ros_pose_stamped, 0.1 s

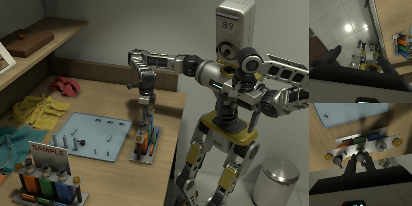R 339 -234 189, 0 0 -100, -80 -59 0, 25. L 369 236 443, 0 0 -100, 0 -100 0, 110. Base. Camera 1060 587 977, -57 -61 -55, -74 67 4
right_pose: {position: {x: 0.3392, y: -0.2340, z: 0.1889}, orientation: {x: -0.893, y: 0.450, z: -0.001, w: 0.002}}
right_gripper: {position: 0.0250}
left_pose: {position: {x: 0.3689, y: 0.2365, z: 0.4435}, orientation: {x: 1.000, y: 0.000, z: 0.001, w: 0.001}}
left_gripper: {position: 0.1100}
base: {forward: 0.0000, left: 0.0000, turn_left: 0.000}

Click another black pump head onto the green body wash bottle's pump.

right_pose: {position: {x: 0.3383, y: -0.2340, z: 0.1739}, orientation: {x: -0.893, y: 0.450, z: 0.001, w: 0.001}}
right_gripper: {position: 0.0170}
left_pose: {position: {x: 0.3698, y: 0.2361, z: 0.4433}, orientation: {x: 1.000, y: 0.000, z: 0.001, w: 0.000}}
